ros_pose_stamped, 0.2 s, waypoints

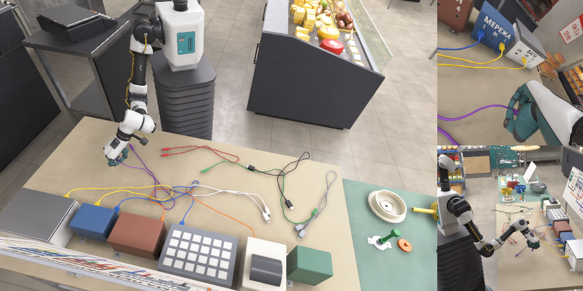R 432 -423 41, -11 -6 -99, 46 -89 0, 0, tips 17 37 106, 19 53 108, 7 45 63, -10 43 56, -22 42 51. Base. Camera 1155 -293 910, -59 28 -75, 36 93 7
pose: {position: {x: 0.4318, y: -0.4229, z: 0.0411}, orientation: {x: 0.970, y: 0.236, z: -0.059, w: 0.015}}
gripper: {position: 0.0000}
thumb: {thumb_x: 0.0174, thumb_y: 0.0371, thumb_z: 0.1056}
index: {index_x: 0.0190, index_y: 0.0529, index_z: 0.1078}
middle: {middle_x: 0.0068, middle_y: 0.0451, middle_z: 0.0629}
ring: {ring_x: -0.0100, ring_y: 0.0429, ring_z: 0.0559}
little: {little_x: -0.0220, little_y: 0.0422, little_z: 0.0505}
base: {forward: 0.0000, left: 0.0000, turn_left: 0.000}

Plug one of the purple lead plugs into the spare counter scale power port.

pose: {position: {x: 0.4328, y: -0.4220, z: 0.0409}, orientation: {x: 0.970, y: 0.236, z: -0.060, w: 0.015}}
gripper: {position: 0.0006}
thumb: {thumb_x: 0.0184, thumb_y: 0.0415, thumb_z: 0.1032}
index: {index_x: 0.0199, index_y: 0.0480, index_z: 0.1051}
middle: {middle_x: 0.0068, middle_y: 0.0445, middle_z: 0.0629}
ring: {ring_x: -0.0101, ring_y: 0.0432, ring_z: 0.0558}
little: {little_x: -0.0216, little_y: 0.0422, little_z: 0.0504}
base: {forward: -0.0013, left: -0.0342, turn_left: 0.070}
